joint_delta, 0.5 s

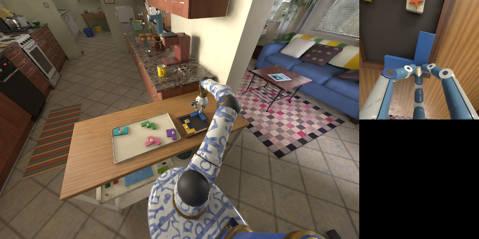R joints -107 -64 -128 63 -47 73 8, 456 -446 57, 0 1 -100, 84 -54 0, 12, tips 0 -14 146, 11 6 146, -13 7 146. Torso joints 490. Base. Camera 3 103 713, 54 -41 -74, -61 -80 0

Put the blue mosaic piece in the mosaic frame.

R501494500505494492490488t500508496i489494494m511494494 B500500500
